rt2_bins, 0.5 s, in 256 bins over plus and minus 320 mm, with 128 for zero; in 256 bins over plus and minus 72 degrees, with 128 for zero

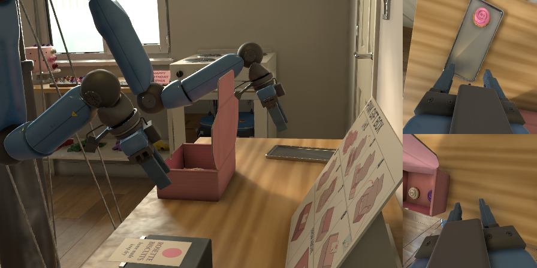R 424 -193 106, 36 34 -87, 41 -89 -17, 43. L 586 327 102, 40 6 -91, 14 -99 -1, 69. Base. Camera 819 -1062 435, -32 91 -25, 95 32 -4

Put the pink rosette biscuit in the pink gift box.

0 128 128 128 128 128 128 139 180 132 124 128 123 137 68 128 128 128
